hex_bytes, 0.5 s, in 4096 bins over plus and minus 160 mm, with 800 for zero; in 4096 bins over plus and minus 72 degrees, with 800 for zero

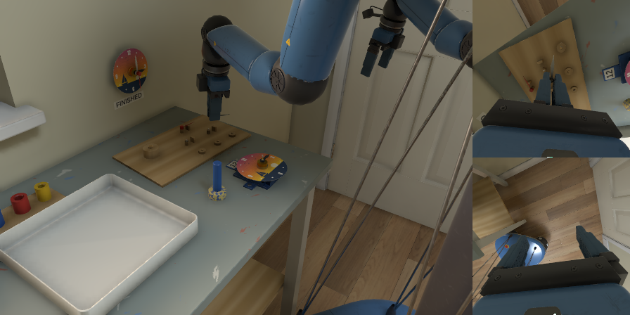R 429 396 1171, -10 99 14, 71 -3 71, 94. L -49 464 965, -6 99 11, 31 12 -94, 10. Base. Camera 544, 1 53 85, 100 -2 0

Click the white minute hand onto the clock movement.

80080080080080080000089197E6998D2775CABFFF800800800
